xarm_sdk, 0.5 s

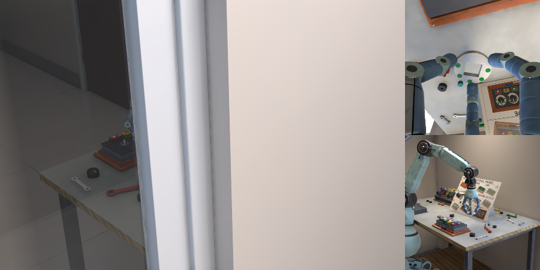R 240 -376 104, 0 0 -100, 68 73 0, 49, tips 0 -32 147, 28 16 146, -28 16 146. Base. Camera 1582 -1326 905, -69 58 -44, 66 75 -4
arm.set_servo_cartesian([240.1, -375.9, 103.6, -179.8, -0.2, 136.8])
arm.set_gripper_position(293)
arm.move_thumb(0.0, -32.3, 146.6)
arm.move_index(28.3, 16.5, 146.4)
arm.move_middle(-28.0, 16.1, 146.4)
base.move(0.0, 0.0, 0.0)

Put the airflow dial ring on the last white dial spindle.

arm.set_servo_cartesian([240.0, -376.7, 103.4, -179.9, -0.2, 136.8])
arm.set_gripper_position(203)
arm.move_thumb(0.0, -26.7, 145.2)
arm.move_index(20.9, 11.9, 144.2)
arm.move_middle(-21.8, 12.6, 144.7)
base.move(0.1, 24.9, 0.0)
